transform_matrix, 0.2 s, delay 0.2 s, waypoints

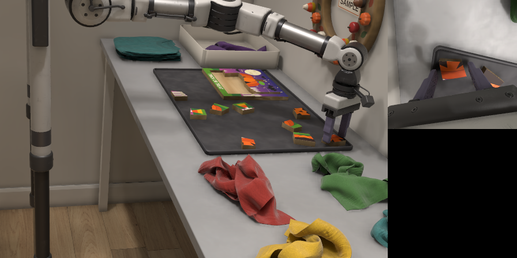R 887 -234 31, 0 0 -100, -89 -45 0, 62. Base. Camera 53 -1532 663, 29 87 -41, 96 -27 11
matrix: 0.452 -0.892 -0.003 0.887 -0.892 -0.452 0.002 -0.234 -0.003 0.002 -1.000 0.031; gripper: 0.062
base: 0.000 0.000 0.000

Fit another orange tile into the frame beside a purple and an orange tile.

matrix: 0.456 -0.890 0.003 0.887 -0.890 -0.456 -0.003 -0.234 0.004 -0.001 -1.000 0.029; gripper: 0.042
base: -0.001 0.000 0.000
